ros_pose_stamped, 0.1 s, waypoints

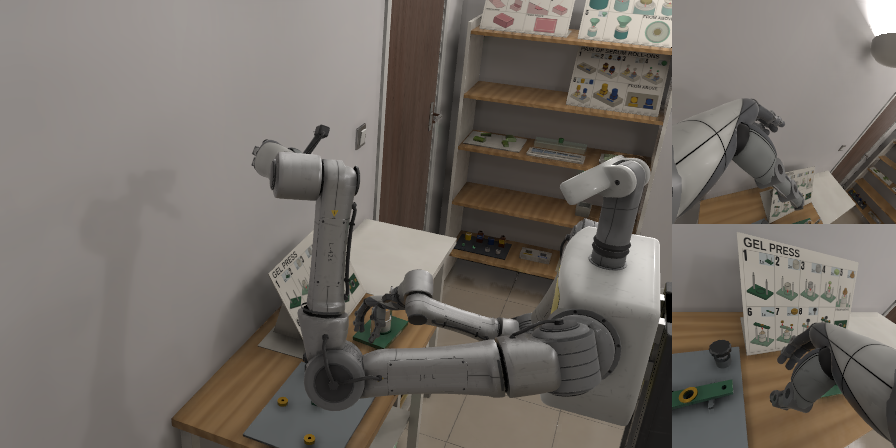R 623 -272 126, 22 28 -93, 79 -61 0, 43, tips 14 21 134, 26 80 135, 7 79 135, -11 44 72. L 652 110 767, -4 -89 -45, -98 13 -16, 104, tips 9 10 133, 25 -112 135, 7 -113 135, -11 -113 131. Base. Camera 101 1242 1252, 34 -83 -44, -92 -39 3
right_pose: {position: {x: 0.6232, y: -0.2722, z: 0.1260}, orientation: {x: -0.883, y: -0.434, z: -0.162, w: 0.081}}
right_gripper: {position: 0.0428}
right_thumb: {thumb_x: 0.0137, thumb_y: 0.0207, thumb_z: 0.1341}
right_index: {index_x: 0.0258, index_y: 0.0802, index_z: 0.1354}
right_middle: {middle_x: 0.0067, middle_y: 0.0793, middle_z: 0.1351}
right_ring: {ring_x: -0.0106, ring_y: 0.0436, ring_z: 0.0717}
left_pose: {position: {x: 0.6516, y: 0.1098, z: 0.7672}, orientation: {x: 0.531, y: -0.666, z: 0.393, w: 0.347}}
left_gripper: {position: 0.1037}
left_thumb: {thumb_x: 0.0088, thumb_y: 0.0099, thumb_z: 0.1331}
left_index: {index_x: 0.0249, index_y: -0.1125, index_z: 0.1348}
left_middle: {middle_x: 0.0065, middle_y: -0.1126, middle_z: 0.1353}
left_ring: {ring_x: -0.0114, ring_y: -0.1133, ring_z: 0.1313}
base: {forward: 0.0000, left: 0.0000, turn_left: 0.000}

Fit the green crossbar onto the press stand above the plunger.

right_pose: {position: {x: 0.6311, y: -0.2359, z: 0.1173}, orientation: {x: -0.853, y: -0.502, z: -0.122, w: 0.073}}
right_gripper: {position: 0.0430}
right_thumb: {thumb_x: 0.0137, thumb_y: 0.0221, thumb_z: 0.1339}
right_index: {index_x: 0.0254, index_y: 0.0802, index_z: 0.1355}
right_middle: {middle_x: 0.0067, middle_y: 0.0802, middle_z: 0.1351}
right_ring: {ring_x: -0.0106, ring_y: 0.0436, ring_z: 0.0720}
left_pose: {position: {x: 0.6514, y: 0.1100, z: 0.7672}, orientation: {x: 0.531, y: -0.666, z: 0.394, w: 0.347}}
